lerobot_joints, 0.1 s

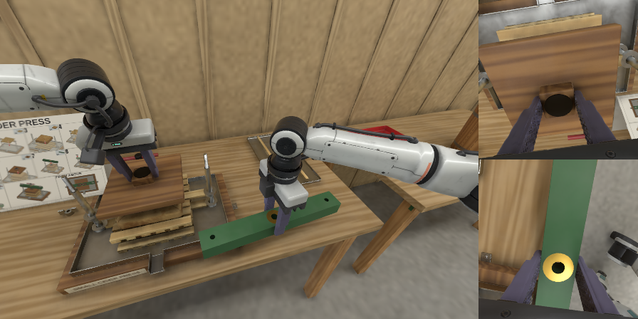R joints 84 27 -87 96 84 -91 139, 462 -91 853, 0 0 -100, -94 -34 0, 50. L joints 120 46 -117 104 -89 75 -109, 529 251 958, 30 9 -95, -27 96 0, 50. Torso joints 315. Base. Head 0 38. Camera 157 0 1296, 79 0 -62, 0 -100 0
{"right_j1.pos": 83.5, "right_j2.pos": 26.9, "right_j3.pos": -86.6, "right_j4.pos": 96.0, "right_j5.pos": 84.2, "right_j6.pos": -91.0, "right_j7.pos": 138.8, "right_grip.pos": 39, "left_j1.pos": 119.8, "left_j2.pos": 45.8, "left_j3.pos": -116.9, "left_j4.pos": 104.0, "left_j5.pos": -88.7, "left_j6.pos": 74.7, "left_j7.pos": -108.6, "left_grip.pos": 39, "t1.pos": 314.6, "forward.pos": 0.0, "left.pos": 0.0, "turn_left.pos": 0.0, "pan.pos": 0.1, "tilt.pos": 38.0}

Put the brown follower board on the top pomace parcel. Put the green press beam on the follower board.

{"right_j1.pos": 83.7, "right_j2.pos": 27.0, "right_j3.pos": -86.4, "right_j4.pos": 96.3, "right_j5.pos": 84.3, "right_j6.pos": -91.2, "right_j7.pos": 138.9, "right_grip.pos": 31, "left_j1.pos": 118.0, "left_j2.pos": 46.1, "left_j3.pos": -117.5, "left_j4.pos": 104.9, "left_j5.pos": -90.7, "left_j6.pos": 73.1, "left_j7.pos": -107.4, "left_grip.pos": 31, "t1.pos": 315.1, "forward.pos": 0.0, "left.pos": -0.1, "turn_left.pos": 0.0, "pan.pos": 0.0, "tilt.pos": 38.0}
